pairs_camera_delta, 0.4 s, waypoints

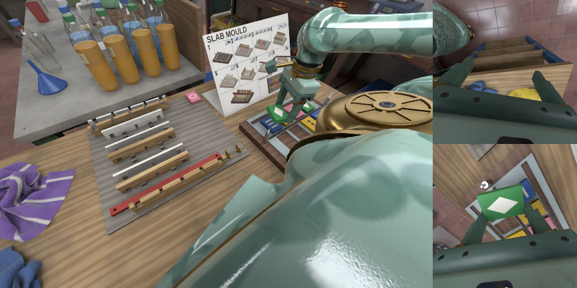R 215 -106 508, -5 63 77, -17 -77 62, 70. L -475 518 -6, -1 58 81, -98 18 -13, 110. Base. Head -48 54. Camera 1311, 0 -59 -81

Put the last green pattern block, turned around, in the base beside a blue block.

R: position x=+49 y=+36 z=+0 rotation rx=-0.8 ry=-12.9 rz=-17.5 grip=-12 | L: position x=+0 y=+1 z=+0 | base forward=+1 left=-1 turn_left=+0.1
